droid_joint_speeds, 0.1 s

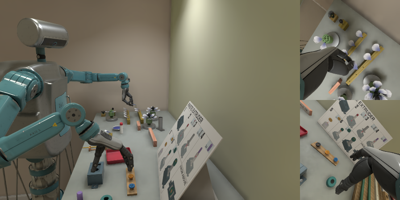R joints -15 56 30 130 56 -78 19, 381 -420 992, 0 0 -100, 100 0 0, 96, tips 15 -12 123, 21 106 124, 4 106 125. L joints 66 69 -59 88 -101 81 8, 529 465 990, 74 -11 -66, 66 -7 75, 0, tips 22 -57 117, 23 -67 126, 5 -35 77. Torso joints 343. Base. Camera 408 -1007 1356, 17 96 -22, 99 -17 1

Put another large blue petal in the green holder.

[0.01, 0.00, -0.01, 0.00, 0.00, 0.00, 0.01, 0.00, 0.000, 0.000, 0.000, 0.000, 0.000, 0.000, 0.000, 0.000, 0.000, -0.35, 0.97, 0.08, 0.89, 0.59, -0.24, -0.46, 1.00, 0.000, 0.000, 0.000, 0.000, 0.000, 0.000, 0.000, 0.000, 0.000, 0.000, 0.000, 0.000, 0.00]
